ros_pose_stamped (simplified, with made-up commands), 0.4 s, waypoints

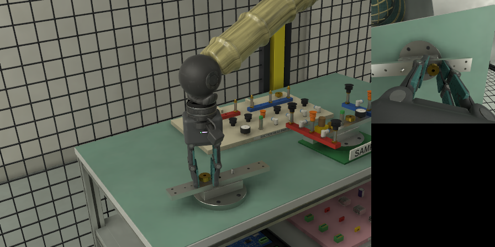R 755 229 68, 1 0 -100, 80 61 1, 30. Base. Camera 298 936 570, 53 -75 -41, -83 -55 -7
pose: {position: {x: 0.7546, y: 0.2292, z: 0.0681}, orientation: {x: 0.444, y: 0.896, z: 0.003, w: 0.002}}
gripper: {position: 0.0298}
base: {forward: 0.0000, left: 0.0000, turn_left: 0.000}

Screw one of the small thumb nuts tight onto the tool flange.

pose: {position: {x: 0.7550, y: 0.2291, z: 0.0690}, orientation: {x: 0.223, y: 0.975, z: 0.003, w: 0.001}}
gripper: {position: 0.0000}
base: {forward: -0.0005, left: 0.0000, turn_left: 0.000}
